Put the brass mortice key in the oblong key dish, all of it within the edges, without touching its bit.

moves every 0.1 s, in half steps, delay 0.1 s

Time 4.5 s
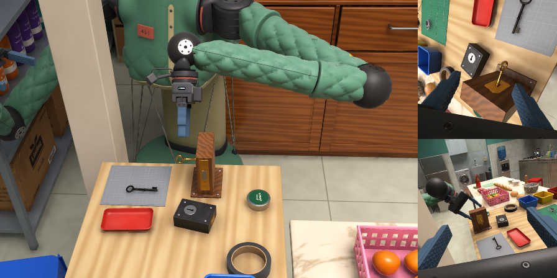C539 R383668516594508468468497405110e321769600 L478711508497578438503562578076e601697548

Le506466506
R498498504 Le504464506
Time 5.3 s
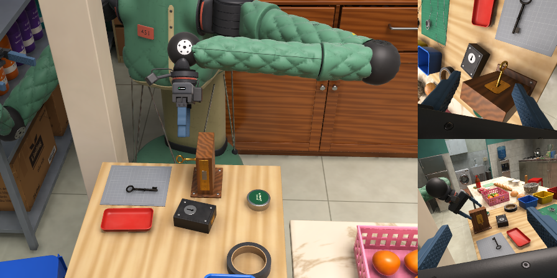C539 R383668516594508468468497405110e321769601 L478711508497578438503562578076e604681552

Le500466506
Le498464506
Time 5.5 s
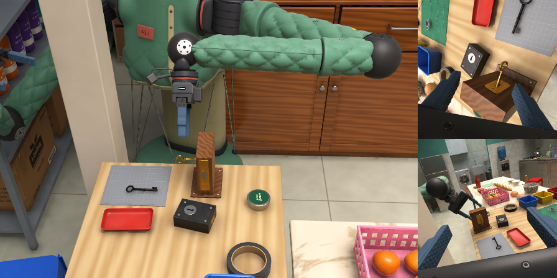C539 R383668516594508468468497405110e321769600 L478711507497578438503562578076e605677553

Le496466504
hold
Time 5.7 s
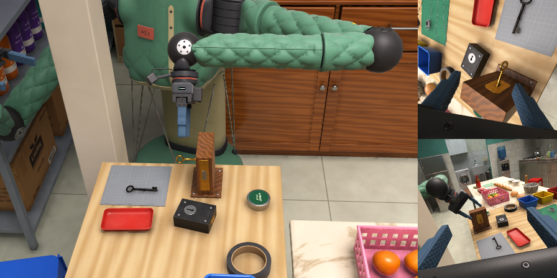C539 R383668516594508468468497405110e321769601 L478711507497578438503562578076e605673554

hold
hold
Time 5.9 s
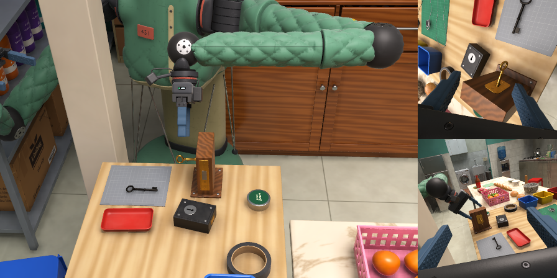C539 R383668516594508468468497405110e321769601 L478711508497578438503562578076e605672554

hold
hold
L502512500494502500485
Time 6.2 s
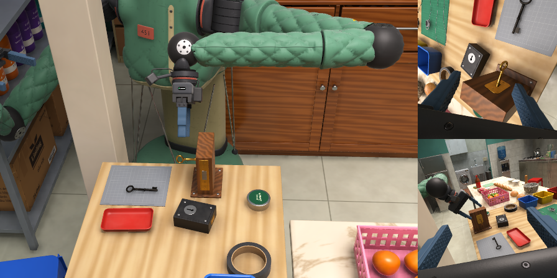C539 R383668516594508468468497405110e321769601 L478711507497578438503562578076e605672554

L506530498488502500462
L510546498484500501500e508524502
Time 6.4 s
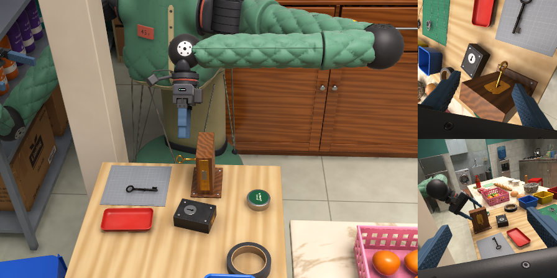C539 R383668516594508468468497405110e321769601 L479714507496576435504565576064e606675555

L510552496482500501462
L506546492484500501500
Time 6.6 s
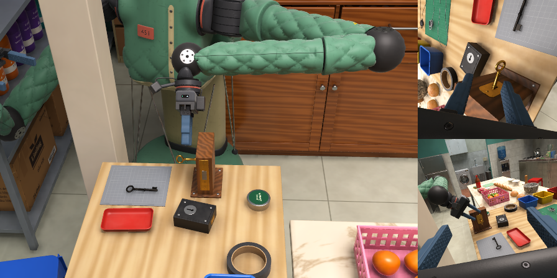C539 R383668516594508468468497405110e321769601 L480720506496572430503570571026e607677556

L504540488488500500496
L500530488
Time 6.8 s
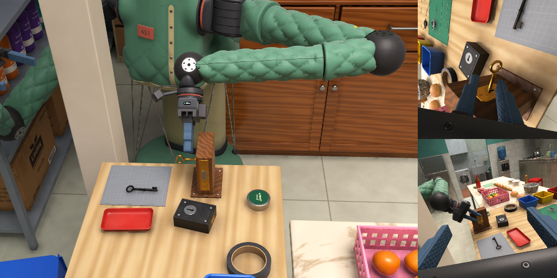C539 R383668516594508468468497405110e321769601 L480723505496569428503572569021e607678556

L500520490
L498508494
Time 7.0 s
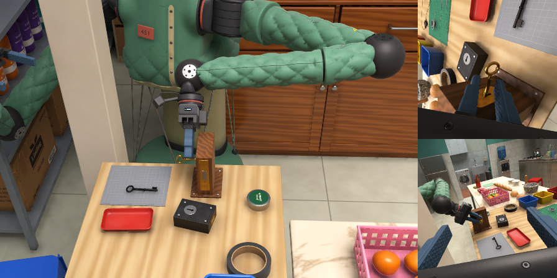C539 R383668516594508468468497405110e321769601 L480727504496568427503573568022e608681555

hold
hold
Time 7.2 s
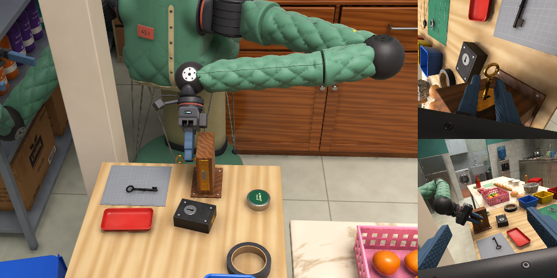C539 R383668516594508468468497405110e321769601 L480727503496568427503573568022e607681555

L500496502500500500478
hold
hold
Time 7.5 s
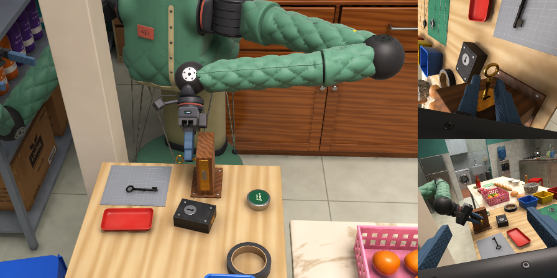C539 R383668516594508468468497405110e321769601 L481727503496568427503573568018e607681555

hold
hold
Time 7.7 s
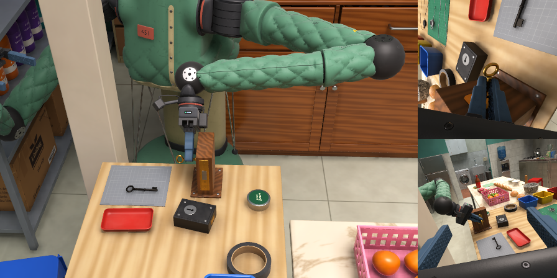C539 R383668516594508468468497405110e321769601 L481727503496568427503573568006e608681555

hold
L484496505
L470496505
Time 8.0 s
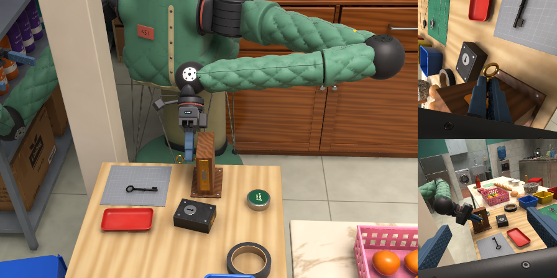C539 R383668516594508468468497405110e321769601 L480727503496568427503573568006e607681554

L462498505
L462498503e463486467
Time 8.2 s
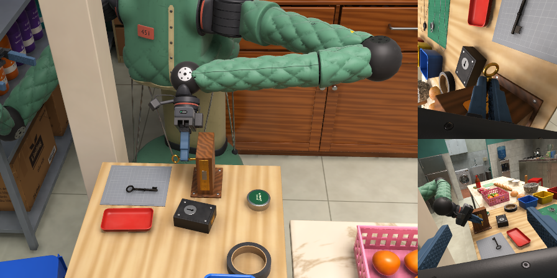C539 R383668516594508468468497405110e321769601 L476727503496568427503573568006e603680551

L456496504
L448496500
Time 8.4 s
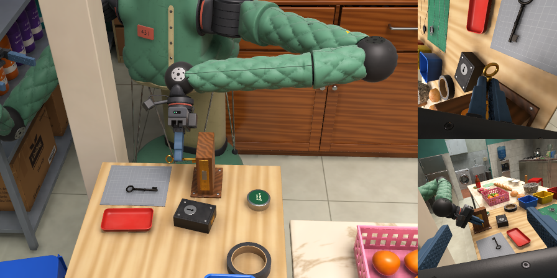C539 R383668516594508468468497405110e321769600 L472727503496568427503573568006e599678548

L435502484502500500500
L429508465506500500500
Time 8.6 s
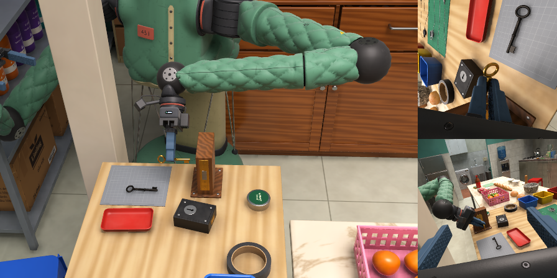C539 R383668516594508468468497405110e321769600 L465728502497568427503573568006e592677543

L432514442510498500500e424496451
L441516428510496500500e428500457
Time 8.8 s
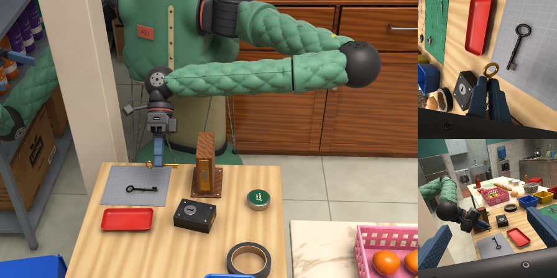C539 R383668516594508468468497405110e321769600 L458730496497571430503570571006e584677538

L445516422512496500500e435504460
L447516422512498500500e433508462
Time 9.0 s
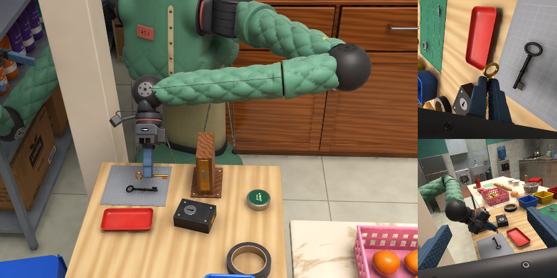C539 R383668516594508468468497405110e321769600 L454731489499573432502568573006e581676536

L447518424512498500500e433510464
L453516430510496500500e437508468
